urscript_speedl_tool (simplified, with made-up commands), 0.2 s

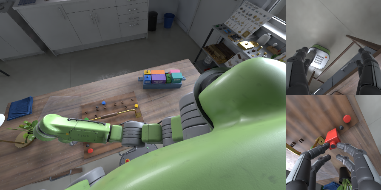R -373 650 112, -16 99 6, -34 0 -94, 16, tips 18 -16 146, 18 16 146, -18 15 146, -18 -15 146. L -531 648 -336, 0 100 0, -84 0 55, 126, tips 18 74 147, 18 -74 147, -18 -74 147, -18 74 147. Base. Head -30 60. Camera 772, 0 87 50, 100 0 0

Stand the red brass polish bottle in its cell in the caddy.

right: speedl(in_tool([-0.002, 0.000, -0.008, 0.00, 0.00, 0.00]), a=5)
right: rq_move(255)
right: set_thumb([0.000, 0.020, -0.004])
right: set_index([0.000, -0.031, -0.009])
right: set_middle([0.000, -0.032, -0.009])
right: set_ring([0.000, 0.032, -0.009])
left: speedl(in_tool([0.000, 0.000, 0.000, 0.00, 0.00, 0.00]), a=5)
left: rq_move(0)
left: set_thumb([0.000, 0.000, 0.000])
left: set_index([0.000, 0.000, 0.000])
left: set_middle([0.000, 0.000, 0.000])
left: set_ring([0.000, 0.000, 0.000])
set_base([0.000, 0.000, 0.00])
set_head([0.00, 0.00])
